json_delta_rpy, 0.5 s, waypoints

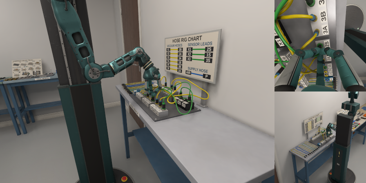R 60 391 966, -2 4 -100, -64 -77 -2, 0, tips 0 -9 150, 3 2 148, -7 4 150. Base. Camera 775 72 1230, -91 29 -30, 32 95 -6

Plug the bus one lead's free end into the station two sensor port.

{"arm": {"position": {"x": 7.3, "y": -7.5, "z": -17.0}, "rotation": {"roll": -1.5, "pitch": -0.7, "yaw": -0.1}, "grip": 0.19, "thumb": {"thumb_x": 0.0, "thumb_y": 24.0, "thumb_z": -16.0}, "index": {"index_x": -25.0, "index_y": -14.0, "index_z": -22.0}, "middle": {"middle_x": 30.0, "middle_y": -17.0, "middle_z": -25.0}}, "base": {"forward": -0.1, "left": 0.0, "turn_left": 0.0}}
